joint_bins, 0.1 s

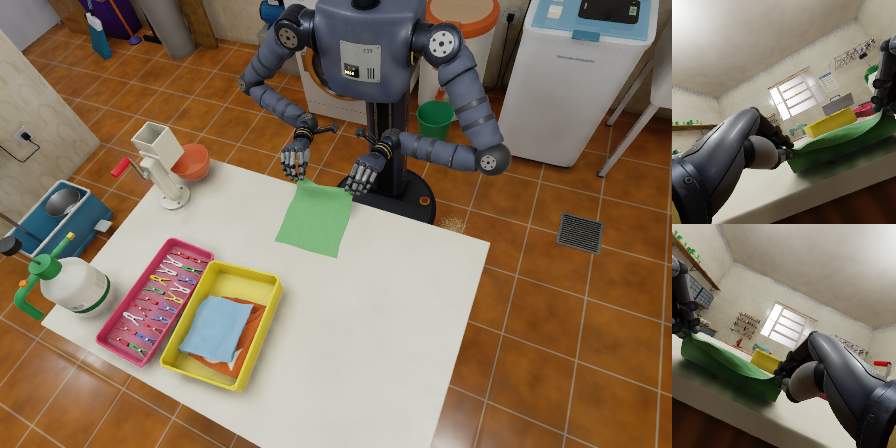R joints 1 48 -59 133 -76 -55 103, 417 -104 943, 83 28 -49, 51 1 86, 0, tips 14 36 123, 21 47 124, 3 44 124, -12 47 122, -28 48 110. L joints 42 41 -106 131 -66 -90 105, 414 61 944, 83 -24 -50, -51 -1 -86, 0, tips 13 -40 125, 22 -52 126, 1 -51 126, -13 -47 122, -27 -49 109. Torso joints 701. Base. Camera 1043 398 1879, -45 -30 -84, -38 92 -12

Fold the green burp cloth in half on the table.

130 128 130 131 139 128 121 0 128 128 128 128 128 128 128 128 128 128 128 128 128 128 128 130 129 131 131 135 129 126 0 128 128 128 128 128 128 128 128 128 128 128 128 128 128 128 128 128 128 128
